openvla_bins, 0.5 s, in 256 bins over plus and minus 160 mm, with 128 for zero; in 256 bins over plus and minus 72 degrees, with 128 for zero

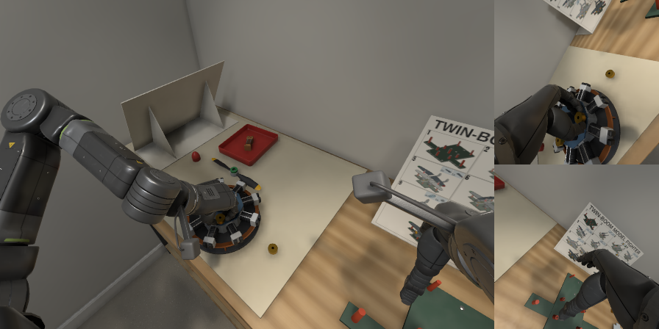R 242 132 309, 7 73 68, 67 -54 51, 96, tips 15 -12 123, 21 106 124, 4 106 125, -13 107 122, -28 104 102. L -64 130 543, -5 57 82, -86 40 -33, 19, tips 15 -28 125, 23 -62 125, 6 -62 126, -10 -40 66, -21 -39 59. Base. Camera 1398, -8 -73 -68

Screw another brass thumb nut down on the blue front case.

127 127 128 128 128 128 255 128 128 128 128 128 128 128 128 128 128 128 128 128 128 128 126 128 128 133 185 187 4 128 121 126 128 132 127 128 132 126 128 128 125 129 127 125 128 128 128
